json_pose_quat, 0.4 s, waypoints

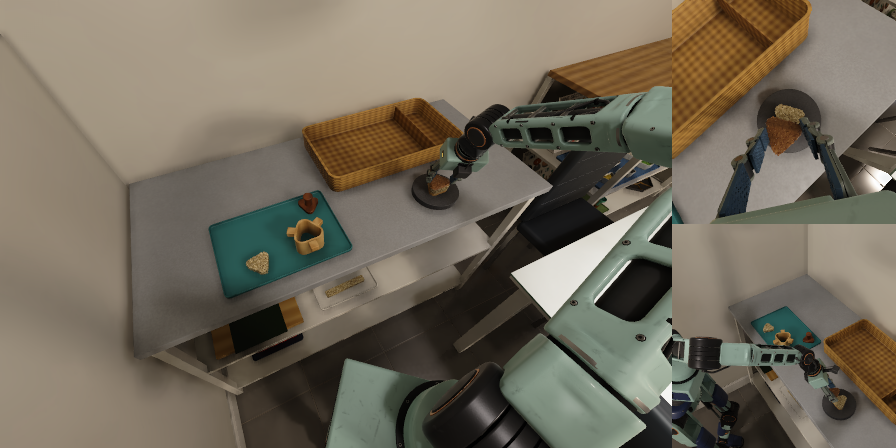R 665 2 105, 44 7 -90, 16 -99 0, 57. Camera -8 153 695, 58 15 -80, 24 -97 0
{"arm": {"position": [0.665, 0.002, 0.105], "rotation": [0.020, -0.971, -0.078, -0.226], "gripper": 0.057}}

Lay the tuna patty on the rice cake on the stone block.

{"arm": {"position": [0.672, -0.011, 0.100], "rotation": [0.018, -0.970, -0.078, -0.228], "gripper": 0.055}}
